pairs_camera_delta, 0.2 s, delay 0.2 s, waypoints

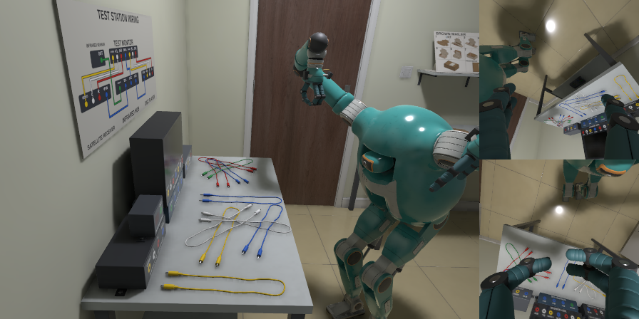R 283 -219 1214, -4 92 38, 39 37 -85, 19, tips 0 -19 129, 12 17 130, -12 17 130. L 516 48 749, -30 70 65, -79 20 -59, 126, tips 0 75 145, 12 -74 147, -12 -74 147. Base. Camera 613, 4 -92 -38

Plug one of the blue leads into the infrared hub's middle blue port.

R: position x=-2 y=+2 z=-2 rotation rx=+0.1 ry=+0.0 rz=-0.1 grip=+1 thumb thumb_x=+0 thumb_y=+1 thumb_z=-1 index index_x=+0 index_y=+1 index_z=+0 middle middle_x=+0 middle_y=+1 middle_z=+0 | L: position x=-2 y=+2 z=-2 rotation rx=+0.1 ry=+0.0 rz=+0.0 | base forward=+38 left=+30 turn_left=-2.5
